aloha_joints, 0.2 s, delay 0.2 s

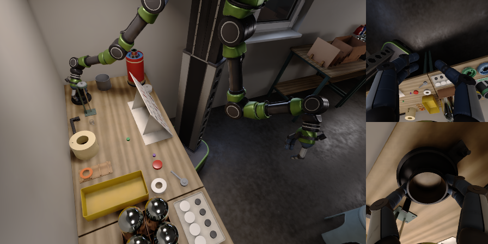R joints 62 30 39 43 -69 82, 396 -658 36, 0 0 -100, -94 -35 0, 67, tips 0 -42 146, 12 42 147, -12 42 147. L joints 87 14 119 31 -104 144, 164 665 355, 0 0 -100, 82 57 0, 32, tips 0 25 145, 12 -24 146, -12 -24 146. Torso joints 703. Base. Camera 888 500 1041, -58 -33 -74, -59 80 11
[1.510, 0.251, 2.074, 0.547, -1.810, 2.512, 0.25, 0.000, 0.025, 0.145, 0.012, -0.024, 0.146, -0.012, -0.024, 0.146, 1.076, 0.519, 0.683, 0.748, -1.201, 1.429, 0.53, 0.000, -0.042, 0.146, 0.012, 0.042, 0.147, -0.012, 0.042, 0.147, 0.703, 0.000, 0.000, 0.000]

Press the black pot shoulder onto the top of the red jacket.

[1.511, 0.251, 2.073, 0.548, -1.810, 2.511, 0.25, 0.000, 0.025, 0.145, 0.012, -0.024, 0.146, -0.012, -0.024, 0.146, 1.076, 0.497, 0.755, 0.736, -1.238, 1.464, 0.39, 0.000, -0.007, 0.136, 0.012, 0.012, 0.140, -0.012, 0.013, 0.141, 0.703, 0.000, 0.000, 0.000]
